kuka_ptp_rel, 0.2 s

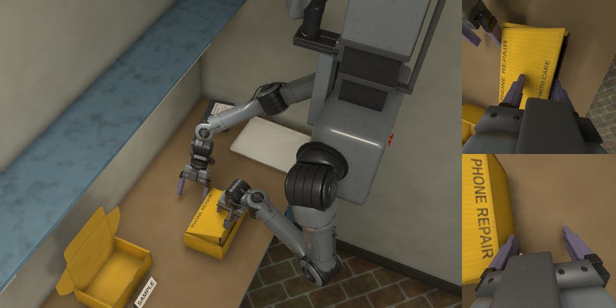R joints 51 3 -84 25 -48 13 12, 526 -19 44, -1 53 -85, 100 2 0, 94. L joints -17 0 -29 106 14 -72 -78, 347 36 114, 26 -20 -95, -97 -3 -26, 56. Torso joints 628. Base. Camera -88 1005 1603, 27 -61 -74, -91 -42 2

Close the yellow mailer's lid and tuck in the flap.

R: PTP_REL {A1 -0.01, A2 0.04, A3 0.03, A4 0.06, A5 -0.01, A6 -0.04, A7 0.00}
R: GRIP(94.0)
L: PTP_REL {A1 0.59, A2 -2.65, A3 2.81, A4 -2.24, A5 -2.16, A6 -3.15, A7 -0.48}
L: GRIP(55.3)
